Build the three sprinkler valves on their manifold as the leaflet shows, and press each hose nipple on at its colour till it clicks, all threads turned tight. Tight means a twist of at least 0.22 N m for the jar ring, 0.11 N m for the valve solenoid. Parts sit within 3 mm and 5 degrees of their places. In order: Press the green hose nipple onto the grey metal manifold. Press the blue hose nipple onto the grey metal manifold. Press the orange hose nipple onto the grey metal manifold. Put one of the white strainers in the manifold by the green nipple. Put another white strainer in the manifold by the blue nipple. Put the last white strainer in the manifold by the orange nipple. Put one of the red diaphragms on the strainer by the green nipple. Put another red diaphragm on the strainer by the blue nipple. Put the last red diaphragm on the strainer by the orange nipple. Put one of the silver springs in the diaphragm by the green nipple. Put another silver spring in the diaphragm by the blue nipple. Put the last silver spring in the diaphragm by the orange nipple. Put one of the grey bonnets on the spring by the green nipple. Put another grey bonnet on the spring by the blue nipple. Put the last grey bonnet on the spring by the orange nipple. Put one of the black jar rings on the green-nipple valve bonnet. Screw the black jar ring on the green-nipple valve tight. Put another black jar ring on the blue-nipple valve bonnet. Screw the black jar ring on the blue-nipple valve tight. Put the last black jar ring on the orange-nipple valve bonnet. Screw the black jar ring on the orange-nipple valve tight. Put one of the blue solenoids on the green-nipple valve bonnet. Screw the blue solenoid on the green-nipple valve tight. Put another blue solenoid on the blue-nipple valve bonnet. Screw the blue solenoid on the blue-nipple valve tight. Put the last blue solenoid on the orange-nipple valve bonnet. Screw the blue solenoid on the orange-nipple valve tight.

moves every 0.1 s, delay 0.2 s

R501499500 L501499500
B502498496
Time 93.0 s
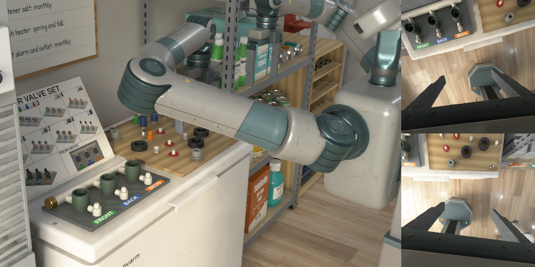C523 R554636676500600500565500576128e623590721 L502647602500600500565500576128e474592523

B507493487
B514485474
R502501504 B521477462
B528471451
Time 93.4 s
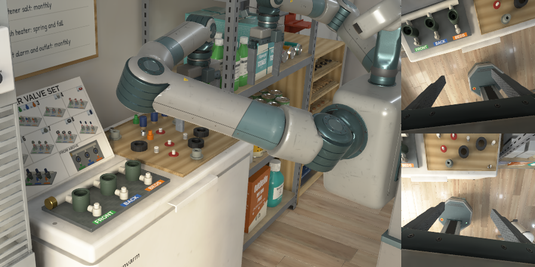C523 R558635681500600501568499573128e629590725 L502647610500600501568499574128e472592534

B532465441
B535461433
B537458429
B539456426
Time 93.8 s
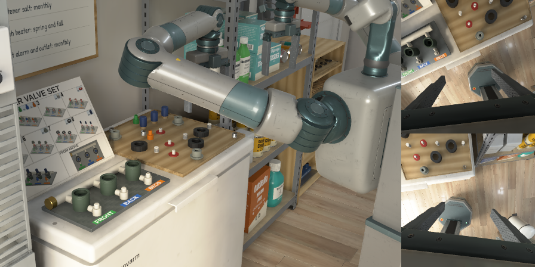C523 R579636713501600500580500560128e657590742 L512647653501600500580500561128e469592582

B539456425
L502499499 B538457427
B536460431
B532464438
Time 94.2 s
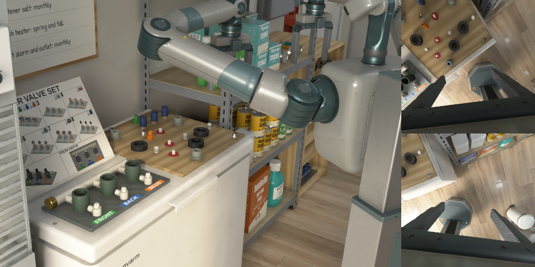C523 R614636746500600500591500541128e696590757 L535647703500600500591500541128e476592642

B528469447
B523475457
B517482468
B510490481
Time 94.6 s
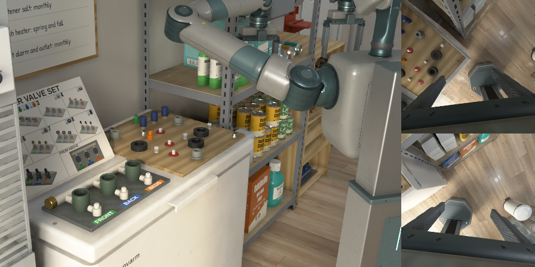C523 R645636765500600500597500525128e726590762 L560647735500600500597500525128e491592685

hold
hold
hold
hold
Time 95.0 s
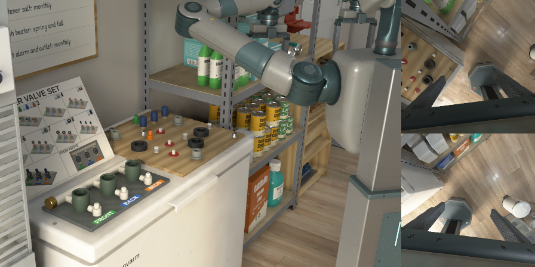C523 R651636767500600500598500522128e732590762 L564647740500600500598500522128e495592693

hold
hold
hold
hold
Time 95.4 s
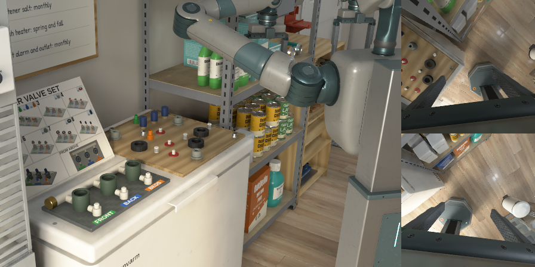C523 R650636767500600500598500522128e732590762 L564647740500600500598500522128e494592693

R500499498 L488503499500497500460
L476508501500494500460
L460514502500491500460
L449518503500489500460
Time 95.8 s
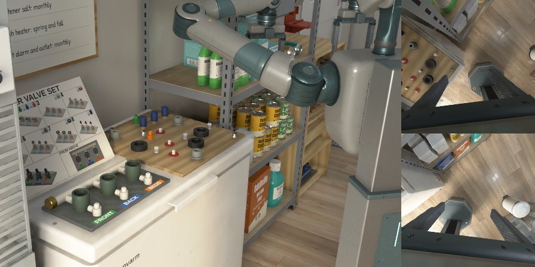C523 R650636767500600500598500522128e732590762 L560648741500600500597500525088e493594691

L442521503500487500469
L440521503500486500500
L440521503500486501500e484519470
L440521504501486501500e487517472
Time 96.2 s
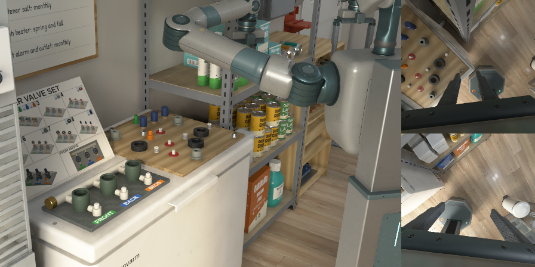C523 R650636767500600500598500522128e732590762 L540656743501600499592499540042e485603680

L440521504501486501500e489516474
L440521504501486501500e491517478
L440520504500486501500e493514482
L440520504500486501500
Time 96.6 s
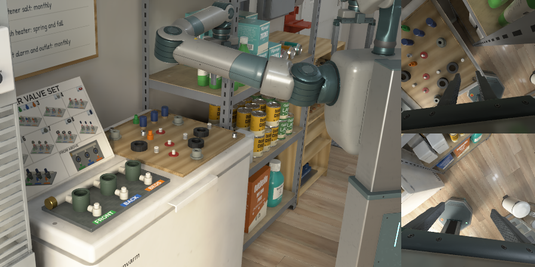C523 R650636767500600500598500522128e732590762 L518664745501600500583499556042e480609670

L440520504500486501500
L440520504501486501500
L441521505501487501500
L440521505501487501500
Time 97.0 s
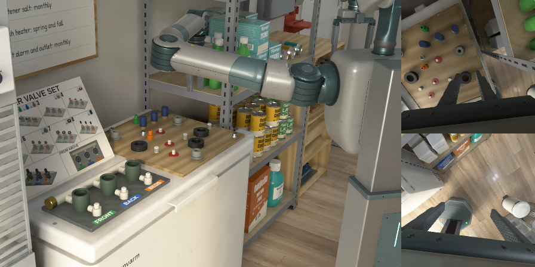C523 R650636767500600500598500522128e732590762 L495672747501600499572499570042e478614665

L441520505500486501500e501504505
L440520505500486502500
L441519505501486502500
L441520505501486502500
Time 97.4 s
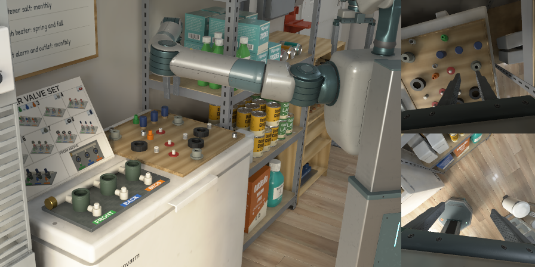C523 R650636767500600500598500522128e732590762 L476679749502600499560500580042e477616664

L443519505501487501500
L446518505500488501500
L457514505501490501500
L469509504501492502500
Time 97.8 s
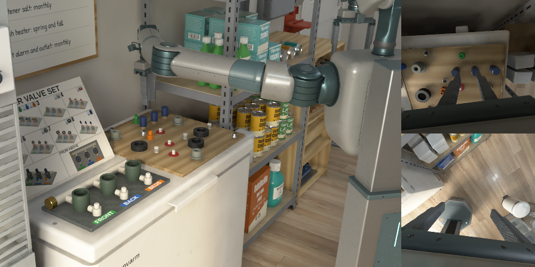C523 R650636767500600500598500522128e732590762 L454687752501600500546500589042e478619669

L484504502
hold
hold
hold
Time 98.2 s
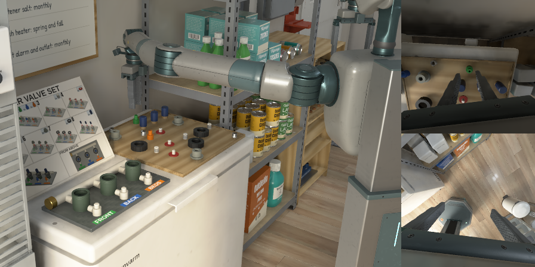C523 R650636767500600500598500522128e732590762 L443691753500600500538500593042e480621676

L501498500500500500500
hold
L502499500
hold
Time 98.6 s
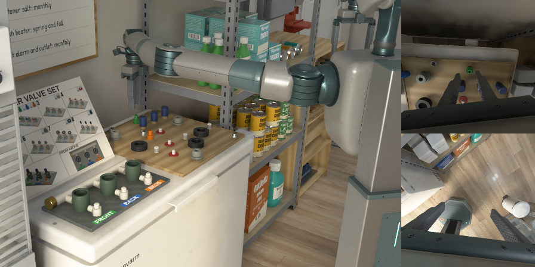C523 R650636767500600500598500522128e732590762 L442691753500600500538500593042e480621676

hold
L502497499
L503497499
hold
hold
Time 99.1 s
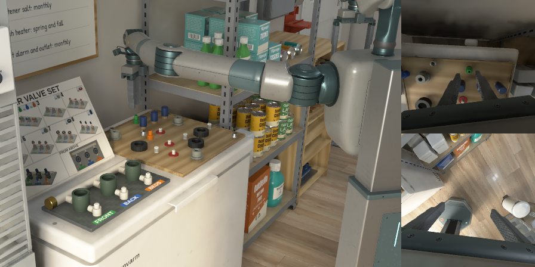C523 R650636767500600500598500522128e732590762 L443691753500600500538500593042e480621676

L502498499
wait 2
L501509501
L501519502e502507510
L502527502e502510510
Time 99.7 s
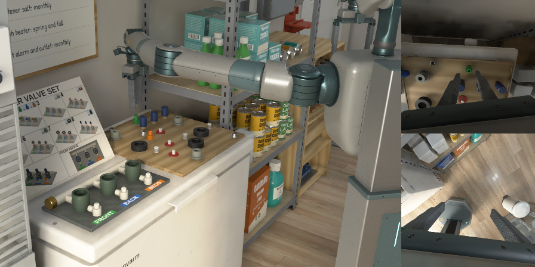C523 R650636767500600500598500522128e732590762 L443691753500600500538500593042e480621676

L502527501e502510508
L502523499e501511506
L501515499e502507505
L501507499
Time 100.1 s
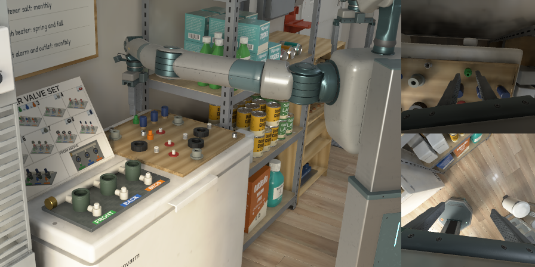C523 R650636767500600500598500522128e732590762 L443701754500600500538500593042e481625678

hold
hold
L502498499
L502498499500500500460
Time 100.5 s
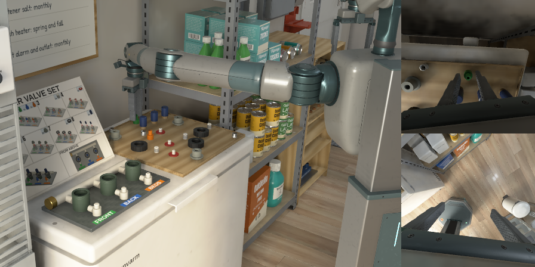C523 R650636767500600500598500522128e732590762 L443704754500600500538500593042e481626678

L501498499500500500460
L501498499500500500473
hold
hold
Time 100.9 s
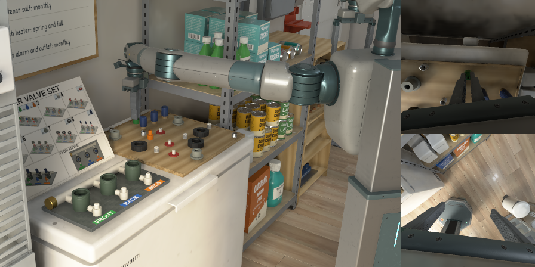C523 R650636767500600500598500522128e732590762 L443704754500600500538500593012e481626678

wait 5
L501498499
hold
hold
L501486499
L501472498
L501457491
L502451480
L501459463
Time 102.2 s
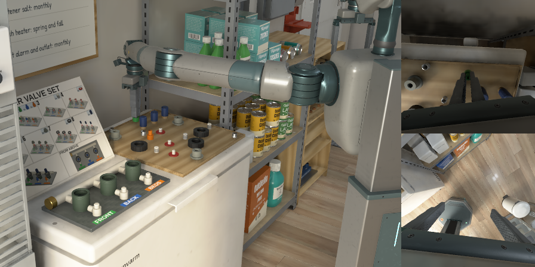C523 R650636767500600500598500522128e732590762 L443698754500600500538500593012e480623676

L501473448
L500488437
L500495435e493503439
L500498434
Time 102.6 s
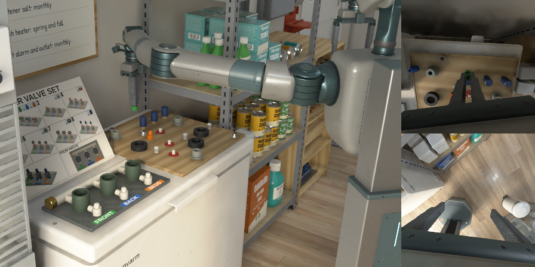C523 R650636767500600500598500522128e732590762 L442685740499600500538500593012e476620658

L501499435
L501499435
L500499435
L500498434
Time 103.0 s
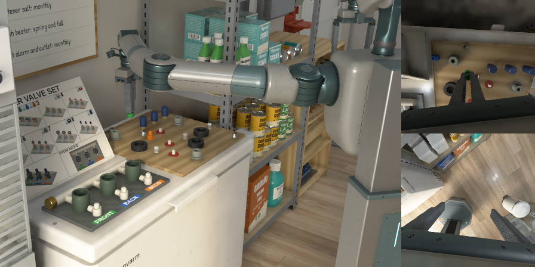C523 R650636767500600500598500522128e732590762 L441685719500600501538500593012e474622640

L500499434
L500499434
L500499435e516517452
L500498435
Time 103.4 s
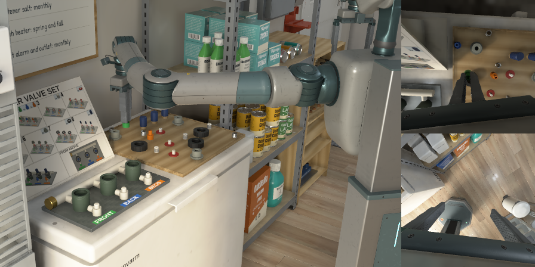C523 R650636767500600500598500522128e732590762 L440685692500600501538500593012e478629613

L500499435
L500500435
L500499434e523500456
L500499435e524490457
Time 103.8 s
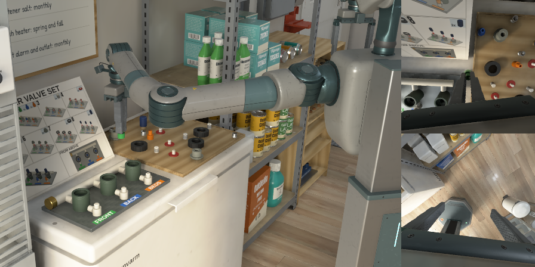C523 R650636767500600500598500522128e732590762 L439685668500600501538499593012e485635595

L500498434e527482456
L500498435
L500498435
L500498435
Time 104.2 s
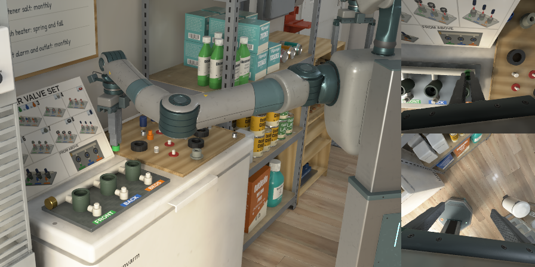C523 R650636767500600500598500522128e732591762 L438685644500600500538500593012e494631579

L500499435e528493469
L500499435e526487472
L500499435
L500499434
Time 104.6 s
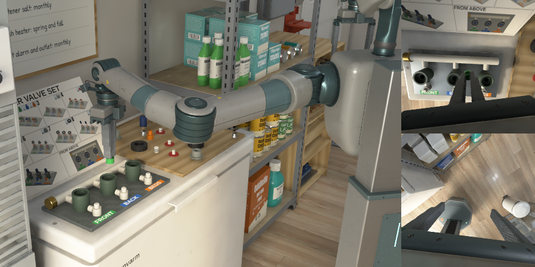C523 R650636767500600500598500522128e732590762 L436685624500600501538499593012e501630569

L499498435
L499499437
L500499440
L501499451e513501490
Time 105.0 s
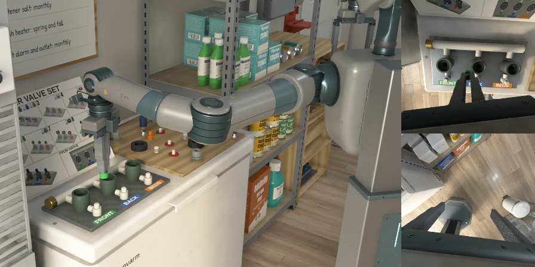C523 R650636767500600500598500522128e732590762 L435685597500600501538499593012e512626559

L501499465
L501499481
L501499492
hold
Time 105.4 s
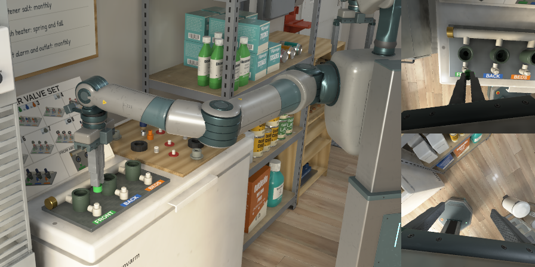C523 R650636767500600500598500522128e732590762 L434685580500600501538499593012e515626556

hold
hold
L500507500
L499515500
L499520501
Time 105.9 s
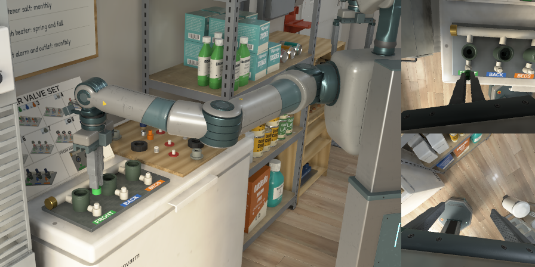C523 R650636767500600500598500522128e732590762 L434685580500600500538500593012e515626556

L500520500
L501516500
L502512499
L501510499
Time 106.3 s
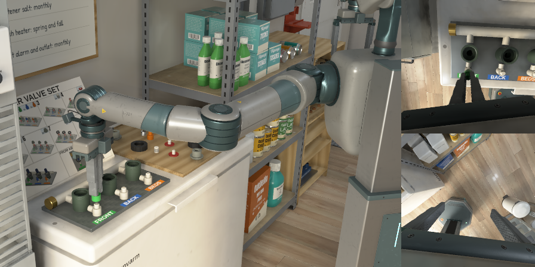C523 R650636767500600500598500522128e732590762 L434692580500600500538500593012e515630556

L501509499
L501506499
hold
hold
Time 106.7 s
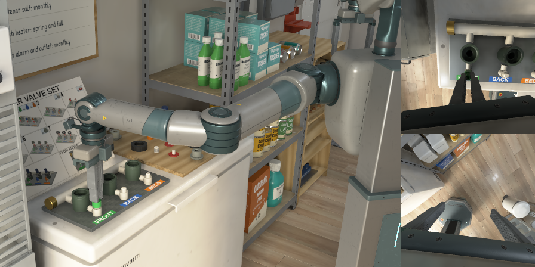C523 R650636767500600500598500522128e732590762 L434696580500600500538500593012e515631556

L501504499
L501508499
L501512499
L501515499
L501517499
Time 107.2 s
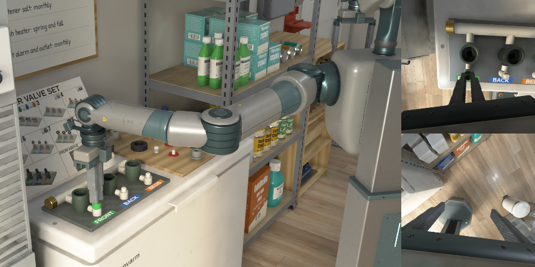C523 R651636767500600500598500522128e732590762 L434697580500600500538500593012e515632556

L501518499
hold
hold
hold
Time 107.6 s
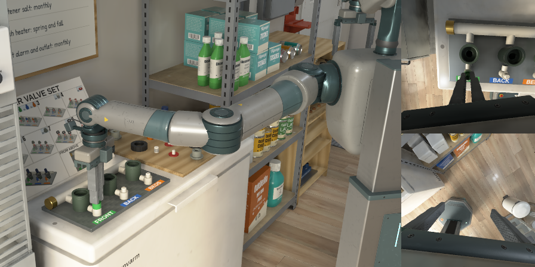C523 R651636767500600500598500522128e732590762 L434697580499600500538501593012e515632556

hold
L501510498
L501504498
L501500499
L501496499
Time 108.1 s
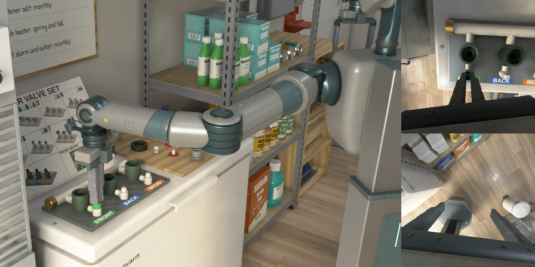C523 R651636767500600500598500522128e732591762 L434698580499600500538500593012e515632556

L501495499
hold
hold
L501497499500500500518
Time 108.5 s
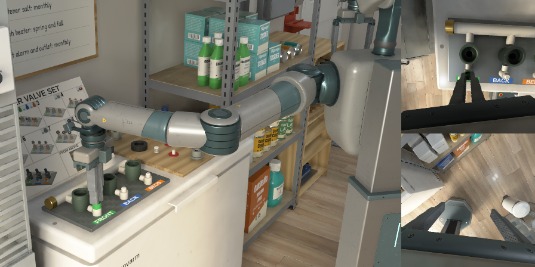C523 R650636767500600500598500522128e732590762 L434698580500600500538500593012e516631556

L501496499
L501486499
L501476503500499500512e499493501
L501470518500495501500
L501472535500490502500
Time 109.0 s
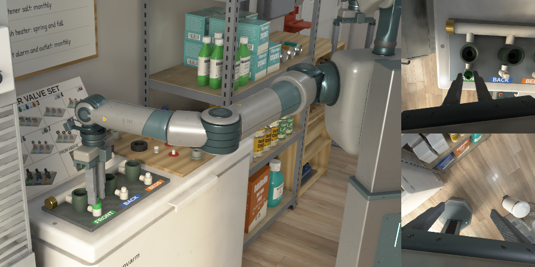C523 R650636767500600500598500522128e732590762 L434696580500600500538500593030e515630556

L501481551499486502500
L502491560500483502500
L502498564500482502500e480503517
L502499564500482503500e478504519
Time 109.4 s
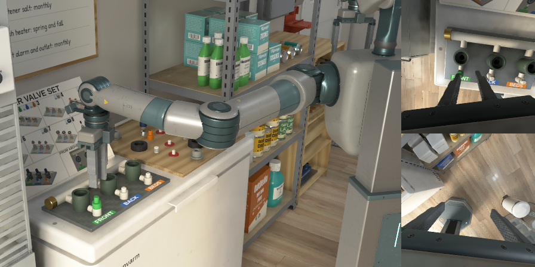C523 R650636767500600500598500522128e732591762 L434686593498600499525501597042e512627559

L501499564500482503500e477502521
L502499565500481503500e474499525
L502499565500481503500e472500529
L502499565500482503500e470500533
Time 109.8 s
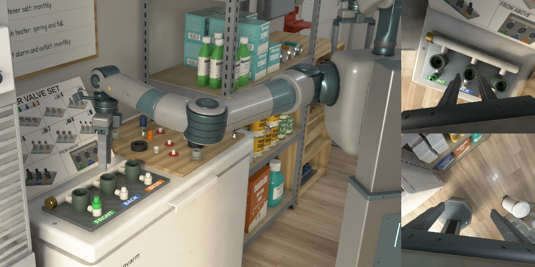C523 R650636767500600500598500522128e732590762 L435686614495600498505502600042e506628564

L502498565500482503500e470500536
L502499565501482503500e470499539
L502499565501481503500e470499543
L502499564500481503500
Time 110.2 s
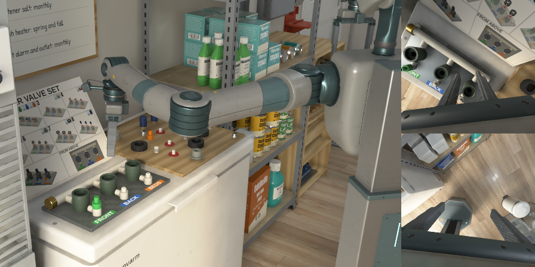C523 R650636767500600500598500522128e732590762 L436686642491600495479503598042e493627580

L501498564500482503500
L501498564500483503500
L497498564500482503500
L491498563500482503500
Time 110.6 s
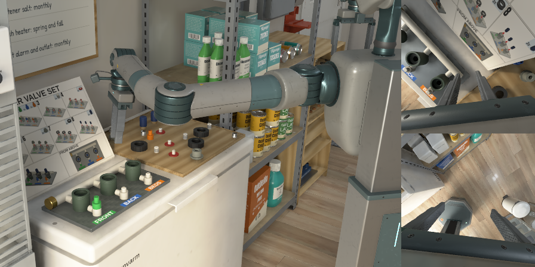C523 R650636767500600500598500522128e732590762 L437686666489599493456502590042e483626598

L480499557500480502500
L470499549500479502500
L460501539501481501500
L456503530501484501500
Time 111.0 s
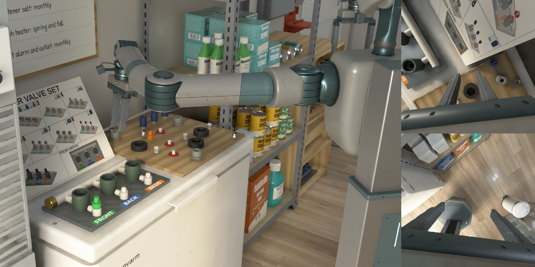C523 R650636767500600500598500522128e732590762 L434686686489599490439501579042e477626615

L463508519501488501500
L476512511500491502500e498500532
L488509504
hold
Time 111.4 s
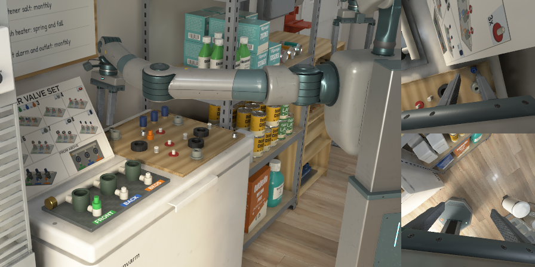C523 R650636767500600500598500522128e732590762 L420688699492599488423501564042e474627637

hold
hold
hold
L502509500
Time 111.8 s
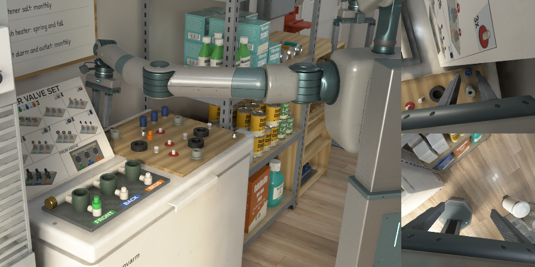C523 R650636767500600500598500522128e733590762 L417690701491599487420500560042e474627640

L503520500
L503528500
L502528500
L502523500
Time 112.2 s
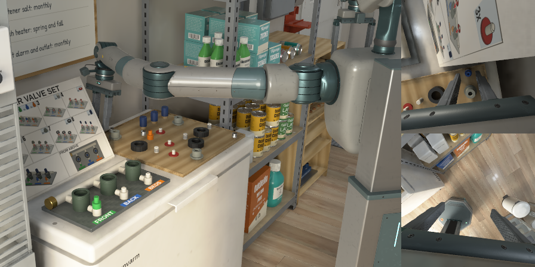C523 R650636767500600500598500522128e733590762 L417695701490599487420500561042e474628640

L502516500
L501507500
L501502499
hold
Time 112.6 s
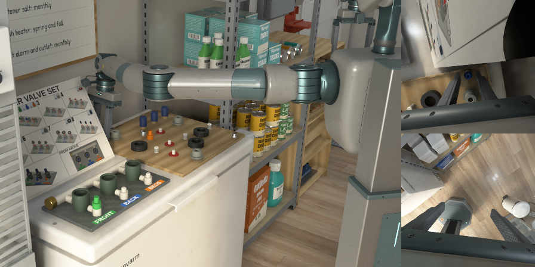C523 R650636767500600500598500522128e733590762 L417703701490599487420500561042e474629641

hold
L501498499500500500460
L501498499500500500460
L502498500500500500479
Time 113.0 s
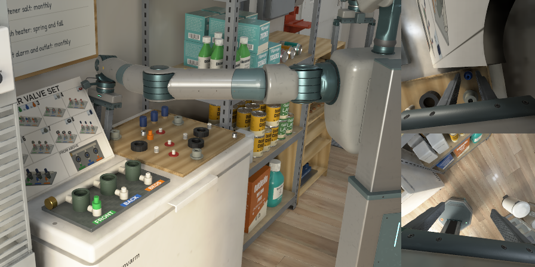C523 R650636767500600500598500522128e733590762 L417704701490599487420500561037e474630641

hold
hold
L501498499
hold
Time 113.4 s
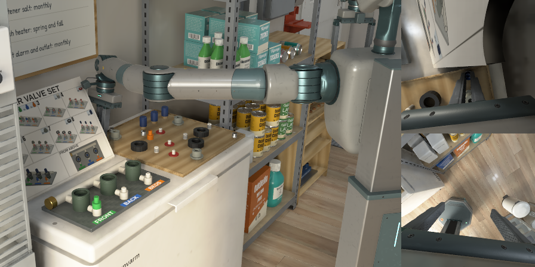C523 R650636767500600500598500522128e733590762 L417704701490599487420500561012e474630641

hold
L501486499
L502473499
L506458497
L513452494500501500500
L523459488500507500500
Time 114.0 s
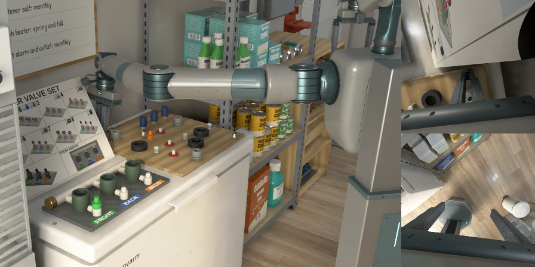C523 R650636767500600500598500522128e733590762 L417698701490599488420500561012e474628640

L532473483500514500500
L536487473500520499500
L536495463500522499500e509501447
Re497504501 L531499451500522499500e514504441
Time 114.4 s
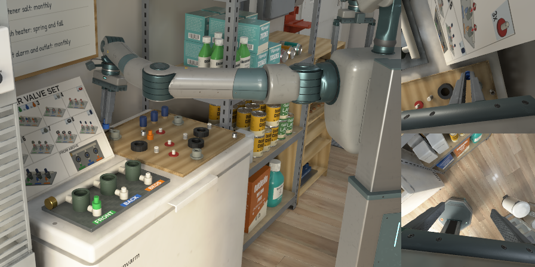C523 R650636767500600500598500522128e733590762 L424686698488599489426499567012e475626631

L525500443500521499500
L520499439500521498500
L517500437499522499500
L516500437499522499500e528502441
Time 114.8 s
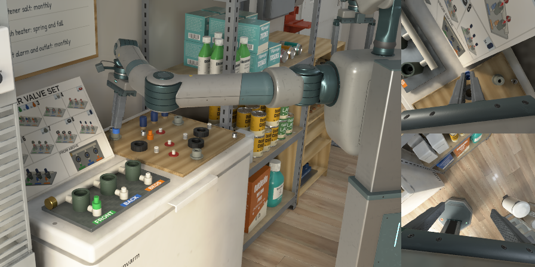C523 R650636767500600500598500522128e732591762 L435684679485599493449499586012e481626603

L516499437500522499500e533504443
L515499437500522499500e537505444
L515499436500522500500e539504448
L515499436499522500500e541503451
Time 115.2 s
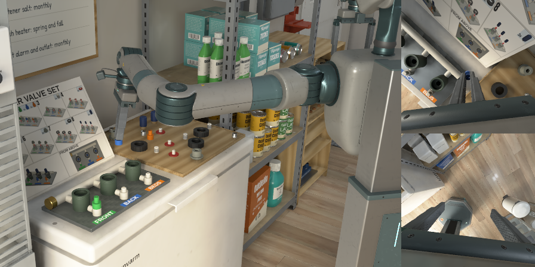C523 R650636767500600500598500522128e732591762 L440685655485599497476500597012e492627581

L515499437500522500500e543502454
L515499437500522500500e544503458
Re499498500 L515499438500522500500e545505462
L515498439499522500500e543505467
